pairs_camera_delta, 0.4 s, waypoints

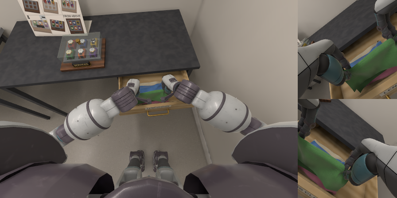R 106 -56 747, -1 34 94, -24 -91 33, 0, tips 22 51 151, 30 70 153, 6 71 153. L -75 -31 731, 1 35 94, 2 94 -35, 0, tips 21 -52 151, 29 -70 154, 6 -68 152. Base. Head 0 66. Camera 1522, 0 -41 -91

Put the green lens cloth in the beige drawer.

R: position x=-1 y=+0 z=+22 rotation rx=+0.8 ry=-0.4 rz=+0.2 thumb thumb_x=+2 thumb_y=+11 thumb_z=-4 index index_x=+0 index_y=-9 index_z=-3 middle middle_x=+0 middle_y=-3 middle_z=-1 | L: position x=-2 y=-1 z=+23 rotation rx=+1.3 ry=+0.0 rz=+0.0 thumb thumb_x=+2 thumb_y=-12 thumb_z=-5 index index_x=+0 index_y=+11 index_z=-4 middle middle_x=+0 middle_y=+1 middle_z=-1 | base forward=+0 left=+0 turn_left=+0.0 | head pan=-0.2 tilt=+0.0
